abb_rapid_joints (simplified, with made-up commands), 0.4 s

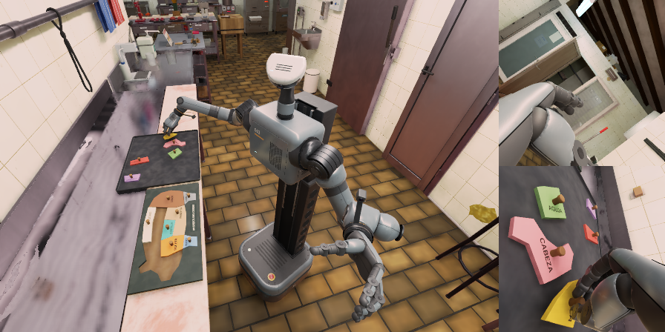R joints -25 49 54 81 86 -69 -89, 295 -773 51, 29 -41 -87, 87 49 6, 7, tips 17 34 124, 24 57 124, 6 57 124, -13 40 60. L joints -16 24 66 137 -129 43 -93, 396 504 436, 97 -18 17, -16 -98 -12, 96, tips 17 13 122, 29 -106 123, 6 -107 125, -18 -107 121. Torso joints 710. Base. Camera 638 558 874, -45 -60 -66, -80 60 -1
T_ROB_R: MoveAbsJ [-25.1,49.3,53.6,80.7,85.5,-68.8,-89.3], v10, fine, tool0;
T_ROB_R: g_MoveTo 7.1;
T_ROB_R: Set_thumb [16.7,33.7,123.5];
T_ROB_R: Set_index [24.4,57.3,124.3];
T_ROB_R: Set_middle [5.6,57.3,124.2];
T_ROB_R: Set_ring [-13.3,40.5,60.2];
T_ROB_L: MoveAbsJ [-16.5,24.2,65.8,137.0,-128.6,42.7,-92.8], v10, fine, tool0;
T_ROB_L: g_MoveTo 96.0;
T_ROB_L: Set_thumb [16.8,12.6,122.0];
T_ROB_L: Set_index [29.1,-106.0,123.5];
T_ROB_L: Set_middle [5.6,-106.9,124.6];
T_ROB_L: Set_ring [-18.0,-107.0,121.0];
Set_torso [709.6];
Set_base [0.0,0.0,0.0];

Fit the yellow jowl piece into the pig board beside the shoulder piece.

T_ROB_R: MoveAbsJ [-27.7,48.9,54.4,93.2,84.1,-70.3,-79.4], v200, fine, tool0;
T_ROB_R: g_MoveTo 0.0;
T_ROB_R: Set_thumb [17.7,43.8,120.5];
T_ROB_R: Set_index [24.4,52.9,123.3];
T_ROB_R: Set_middle [5.6,53.6,122.6];
T_ROB_R: Set_ring [-13.3,41.6,57.4];
T_ROB_L: MoveAbsJ [-16.4,24.3,65.7,137.0,-128.7,42.7,-92.8], v10, fine, tool0;
